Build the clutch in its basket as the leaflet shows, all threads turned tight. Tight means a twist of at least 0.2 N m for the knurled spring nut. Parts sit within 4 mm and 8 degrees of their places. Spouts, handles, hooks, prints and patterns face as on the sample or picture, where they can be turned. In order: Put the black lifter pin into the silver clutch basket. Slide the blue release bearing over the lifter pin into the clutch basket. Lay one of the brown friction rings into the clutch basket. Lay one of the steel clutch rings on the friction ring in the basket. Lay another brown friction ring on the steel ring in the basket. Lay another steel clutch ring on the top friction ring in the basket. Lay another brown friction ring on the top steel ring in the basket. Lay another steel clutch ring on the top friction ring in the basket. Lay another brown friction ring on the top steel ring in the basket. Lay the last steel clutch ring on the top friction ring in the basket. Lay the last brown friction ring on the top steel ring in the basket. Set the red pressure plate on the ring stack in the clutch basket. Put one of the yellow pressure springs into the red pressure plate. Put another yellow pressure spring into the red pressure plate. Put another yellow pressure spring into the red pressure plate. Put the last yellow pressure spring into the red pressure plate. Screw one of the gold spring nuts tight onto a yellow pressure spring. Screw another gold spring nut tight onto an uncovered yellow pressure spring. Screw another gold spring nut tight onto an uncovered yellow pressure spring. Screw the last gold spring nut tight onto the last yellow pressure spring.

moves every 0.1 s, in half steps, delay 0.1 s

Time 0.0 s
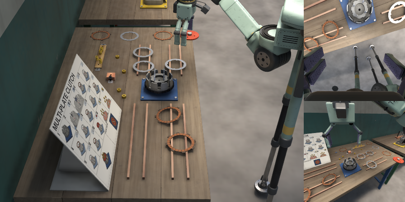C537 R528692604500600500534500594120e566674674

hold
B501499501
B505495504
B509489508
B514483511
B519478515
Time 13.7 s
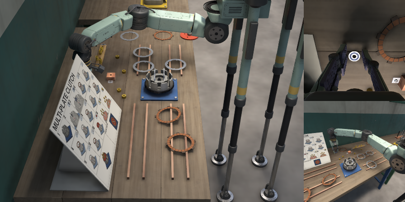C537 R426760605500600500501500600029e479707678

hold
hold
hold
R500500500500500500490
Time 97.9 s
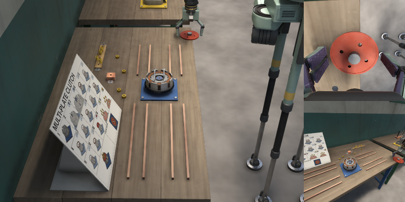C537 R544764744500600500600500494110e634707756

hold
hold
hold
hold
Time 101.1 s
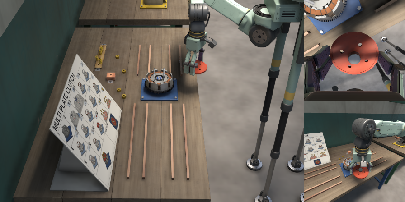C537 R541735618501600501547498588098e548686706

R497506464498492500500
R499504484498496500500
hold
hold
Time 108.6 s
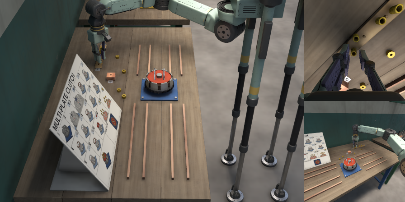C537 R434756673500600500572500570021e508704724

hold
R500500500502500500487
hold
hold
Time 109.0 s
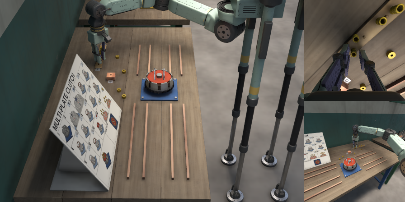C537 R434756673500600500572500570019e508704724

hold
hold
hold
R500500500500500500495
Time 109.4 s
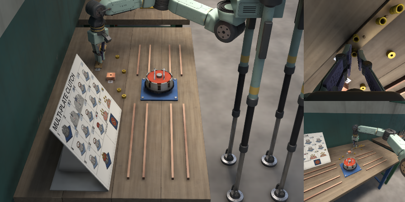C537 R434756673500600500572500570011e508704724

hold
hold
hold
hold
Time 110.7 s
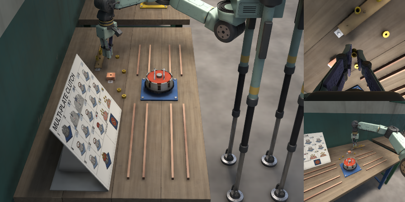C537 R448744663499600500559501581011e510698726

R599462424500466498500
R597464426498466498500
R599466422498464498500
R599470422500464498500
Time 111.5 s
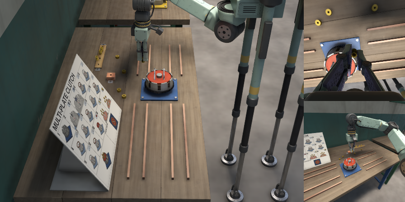C537 R489730632499600500513500599011e509689719

R552500460500482498500
R530506476500490498500
R513506489
hold
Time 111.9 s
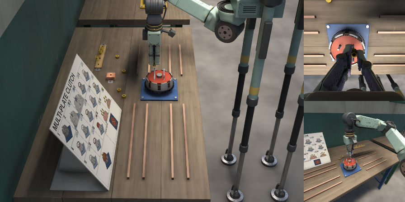C537 R499730624500600500502500600011e507688712

hold
hold
R498504500500498500500
R498508500
R500516500
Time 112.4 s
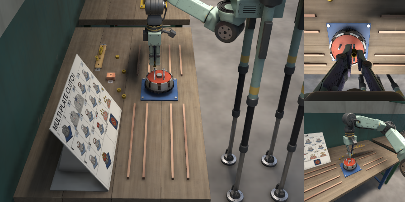C537 R499731624500600500501500600011e507688712

R500522500
R500528500
R500530500
R500528500
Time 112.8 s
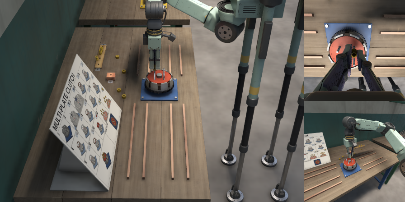C537 R499736624500600500501500600011e506690712

R500524500
R500516500
R500506500500500500510
R500500500500500500508
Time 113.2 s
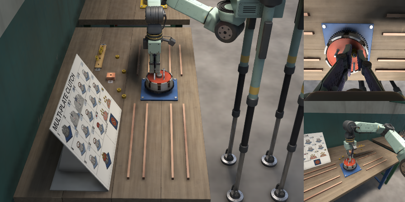C537 R499740624500600500501500600011e505692713

R500500500
hold
hold
hold
R500488500
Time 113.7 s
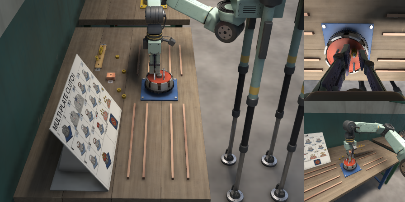C537 R499740624500600500501500600019e505693713

R498474502500502500500
R489466513500506500500
R476470528500512500500
R452480550500522500500
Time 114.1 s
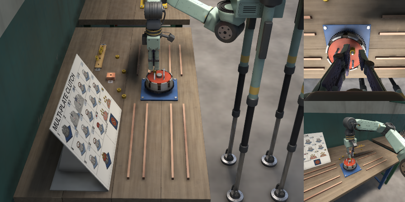C537 R497735626500600500504500600019e506691713

R430492572500530500500e528498551
R418502585500536500500
R414506591500538500503
R412510593500540500500
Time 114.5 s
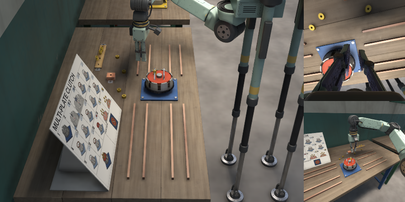C537 R483733641500600500526500597019e511690723

R412512595500542502500
R414512591502540502500
R414514591502540500500
R412516593502540500500
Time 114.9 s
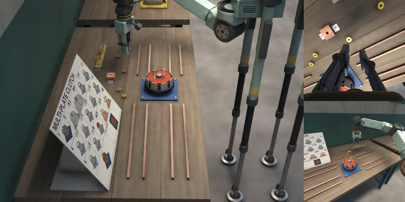C537 R464736660500600500553500585022e516693731

R414518591502538502500
R412520593502540502500
R414522587500538502500
R416526585500536502500
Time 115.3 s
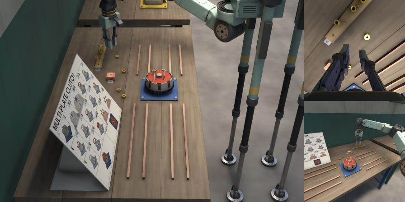C537 R443740682501600499577500564022e516696732

R427530574502532502500
R452536548502522502500
R472542526502512502500
R487540509502504502500
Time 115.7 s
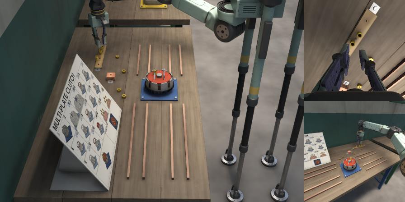C537 R433746693501600499586500550022e513699731

R496534500
R500518498
hold
hold
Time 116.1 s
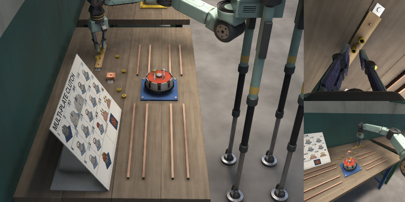C537 R432752693500600500587500549022e513702731

hold
R500506498
R500512498
R500516500
R498516500
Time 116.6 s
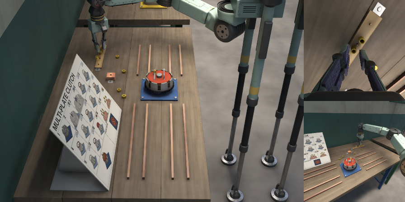C537 R432753693500600500587500549022e513703731

R498512500
R500506500
hold
hold
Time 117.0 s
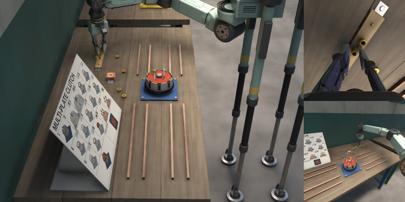C537 R432756693500600500587500549022e513704732

R500500500500500500487
hold
hold
hold
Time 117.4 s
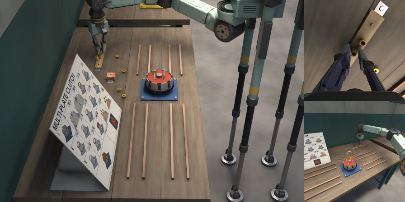C537 R432756693500600500587500549013e513704732

hold
R500500500500500500495
hold
R500500500500500500504
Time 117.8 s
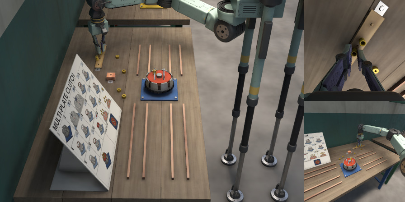C537 R432756693500600500587500549012e513704732

hold
hold
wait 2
R500486500
R502472496
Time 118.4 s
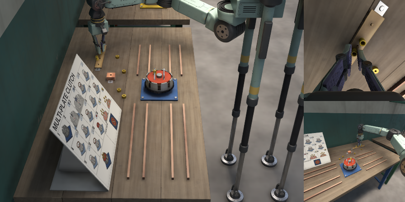C537 R432756693500600500587500549012e513704732

R516462479500494500500
R534462459500484500500
R556460434500474500500
R572460414500468498500
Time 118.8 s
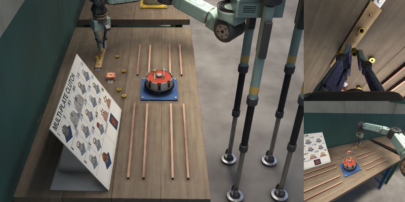C537 R437748687499600500583500556012e514701732

R581462402500464498500
R583466399498462498500
R587468397498460498500
R587470397498460498500
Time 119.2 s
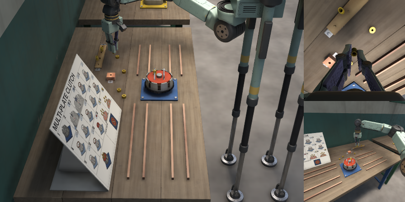C537 R454740667499600500566500575012e515696732

R585472397500462498500
R585472395500462498500
R585474395498462498500
R587474393498460498500
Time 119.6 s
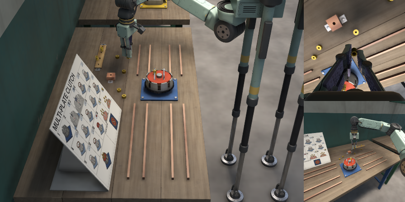C537 R472734646500600501543500591012e513692726

R587476393498460500500
R585480397500462500500
R578486404500464498500
R567492417498468498500
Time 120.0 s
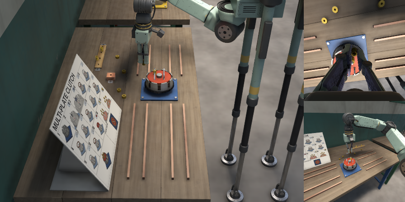C537 R490730625499600501516500599012e507688713

R547500444498478498500
R529506464498486500500
R511506485
hold
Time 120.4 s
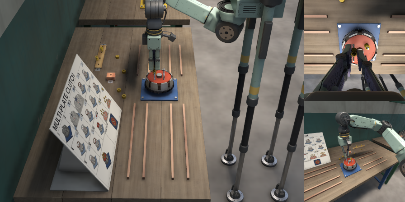C537 R499730614500600500501500600012e504687703

hold
R500504500
R500508500
R500516500
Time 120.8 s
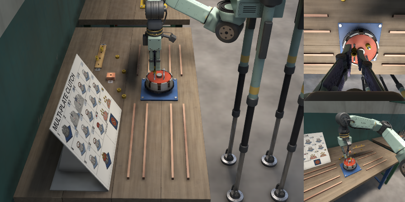C537 R499731614500600500501500600012e503687703

R500524500
R500528500
R500528500
R500526500
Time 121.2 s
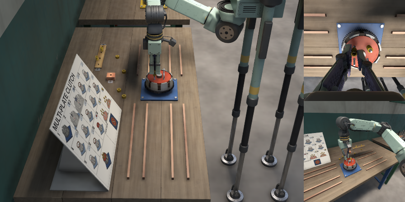C537 R499736614500600500501500600012e503690703

R500524500
R500516502
R500508500500500500510
R500502500500500500508
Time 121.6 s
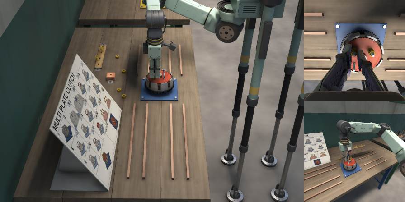C537 R499740614500600500501500600012e502691704

hold
hold
hold
hold
R500488500
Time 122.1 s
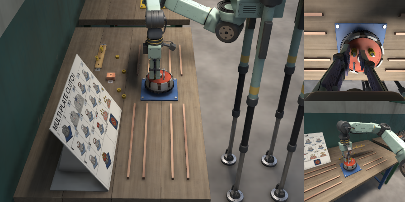C537 R499740614500600500501500600020e502692704

R498474502
R487466511500504500500
R474468526500512500500
R450476548500522500500
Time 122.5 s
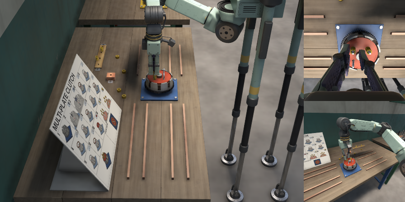C537 R497735615500600500503500600020e503690704

R428484568500532500500
R415494583500538500500
R408498587500540500500
R408502587502540500500e522500544
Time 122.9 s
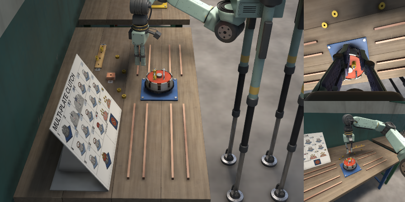C537 R482732630500600499526501596020e507690713

R408504587502538500500e521498536
R410506587500538500500
R410508587500540502500
R408512587502540502500
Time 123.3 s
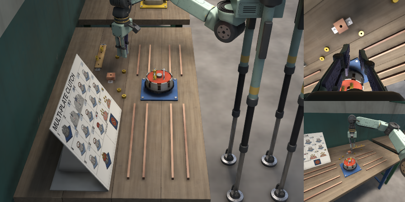C537 R462733648501600499553500585020e511690722

R411516585502538500500
R408522587502540500500
R411526585502540502500
R417534577502536502500
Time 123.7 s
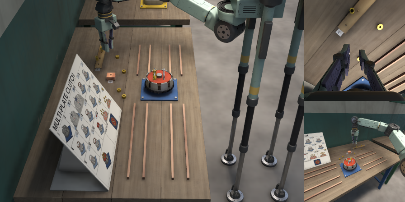C537 R443736666501600500575499566020e511693723

R424542570500532502500
R446556550500522502500
R470562526502512502500
R489552507502504502500
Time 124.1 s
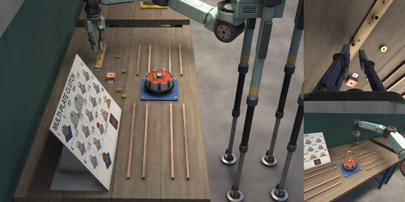C537 R430746679501600499587499550020e508698722

R496536500
R500520498
hold
R500500500
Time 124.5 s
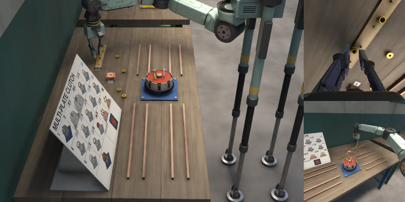C537 R429753679500600500587500549020e507702723

hold
R500500500
R500504500
R500510500
R500516500
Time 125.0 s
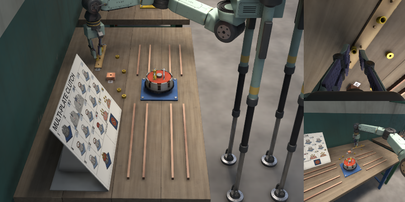C537 R429753679500600500587500549020e508702723

R502516500
R502510500
R500506500
hold
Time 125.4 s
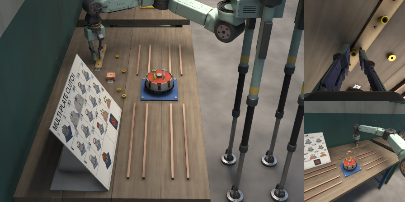C537 R429756679500600500587500549020e508703724

R500500500500500500488
hold
hold
hold
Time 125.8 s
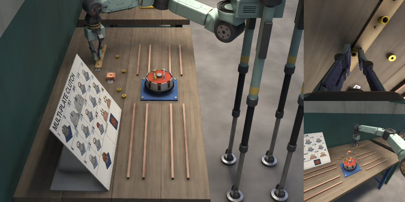C537 R429756679500600500587500549013e508703724

hold
hold
R500500500500500500496
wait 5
R500488500
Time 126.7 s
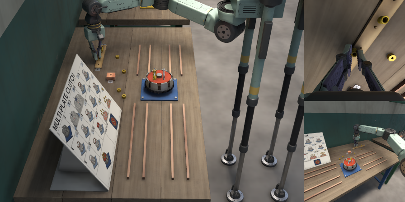C537 R429756679500600500587500549011e508703724

R502474498
R517464487500494500500
R536460473500486500500
R562460455500476500500
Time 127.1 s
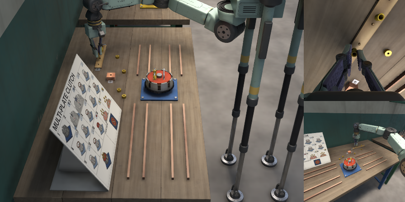C537 R432751678500600500586500552011e508701724

R583460441500468500500
R598462432500464498500
R602464428500462498500
R605466425498460498500
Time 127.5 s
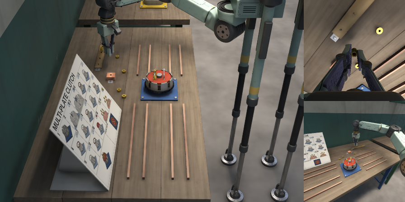C537 R449742665499600500572500570011e513696728

R603468426498460498500
R603472426500460496500
R603472426500460496500
R605472425500460498500
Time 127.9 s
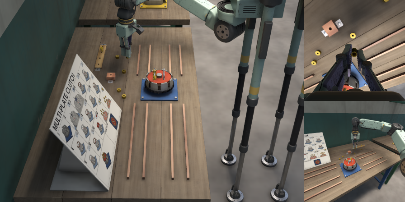C537 R471736650499600501548500587011e514692728

R603474426498462498500
R603478424498460498500
R605480425500460498500
R594486432500464498500
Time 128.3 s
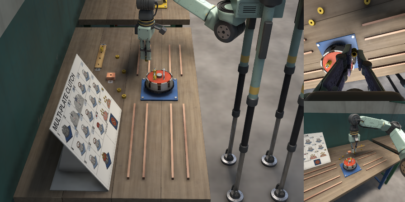C537 R493731635499600500522500598011e512688723

R581492441498470498500
R556500459498478498500
R532504475500486498500
R515506489
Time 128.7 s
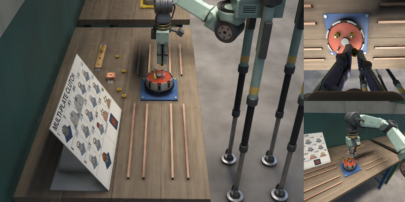C537 R508730625499600500502500600011e508686714

hold
R500500500498500500500
hold
hold
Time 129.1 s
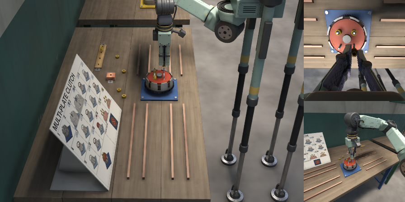C537 R509730624500600500501500600011e508686713

R500504498
R500508498
R500516500
R500522500
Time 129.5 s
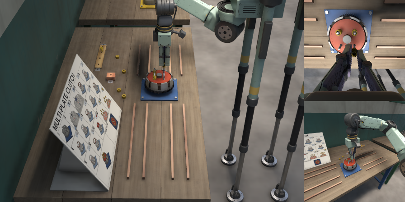C537 R509731624500600500501500600011e508686713

R500526500
R500530500
R500528500
R500524500
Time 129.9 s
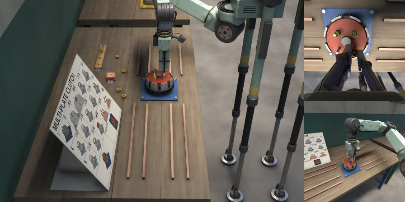C537 R509737624500600500501500600011e507689713

R500516500
R500506500500500500510
R500502500500500500508
R500500500
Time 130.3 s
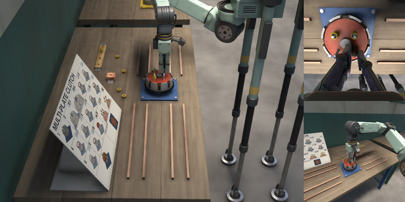C537 R509740624500600500501500600015e506690713

hold
hold
hold
R500488500
R498476502
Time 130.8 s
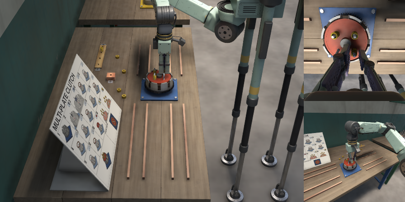C537 R509740624500600500501500600020e506690713

R489466511500506500500
R476466526500514500500
R452474550500524500500
R434486569500532500500e533496555
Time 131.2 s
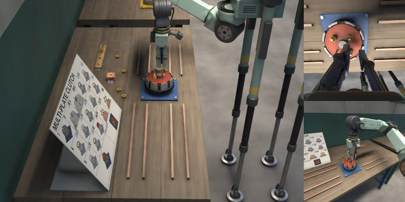C537 R505733627500600500507500600020e508688715

R419492583500540500500
R412496591502544500503
R412500591502544500500
R412502589500544502500
